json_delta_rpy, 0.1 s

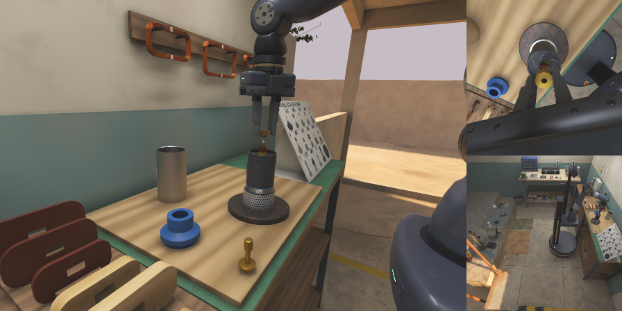R 454 3 207, -1 0 -100, -64 -77 0, 26. Base. Camera 237 497 281, 50 -83 -25, -85 -52 4

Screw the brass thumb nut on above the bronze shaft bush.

{"arm": {"position": {"x": 0.3, "y": 0.2, "z": -1.7}, "grip": 0.18}}
